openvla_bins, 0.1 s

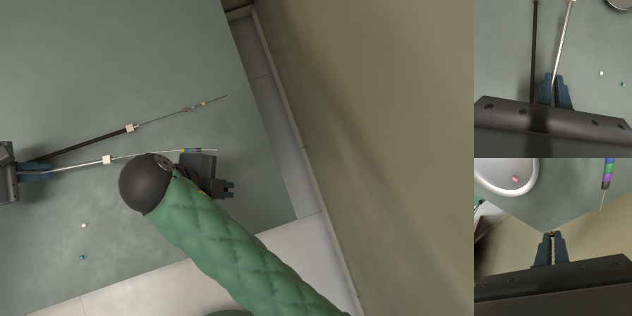R -20 59 802, 52 11 85, 8 -99 8, 7. L -385 27 852, 48 -1 88, 17 98 -8, 7. Camera 1677, 1 -8 -100

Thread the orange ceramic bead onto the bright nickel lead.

129 127 127 128 128 128 10 128 128 128 128 128 128 0
